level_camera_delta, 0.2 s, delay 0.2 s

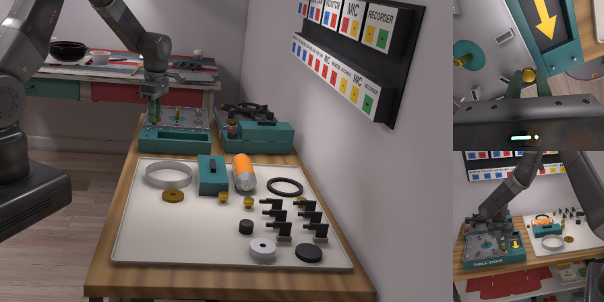R -188 449 1294, 0 100 0, -28 0 -96, 24. Base. Camera 532, 4 39 92, 100 -10 0

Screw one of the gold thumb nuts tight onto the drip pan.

R501501500500612500476 B500500500
